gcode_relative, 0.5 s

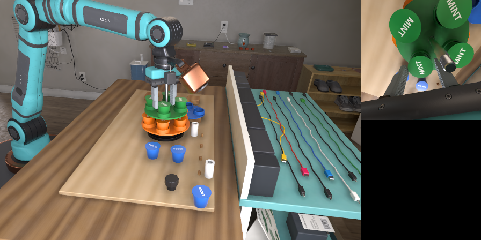R 767 -342 151, 0 0 -100, 82 57 0, 54. Camera 820 -1137 492, 0 89 -45, 100 2 4

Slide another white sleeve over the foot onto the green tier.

G91 G1 X63.2 Y-4.0 Z19.8 A0.1 B0.0 C9.6 S50.7
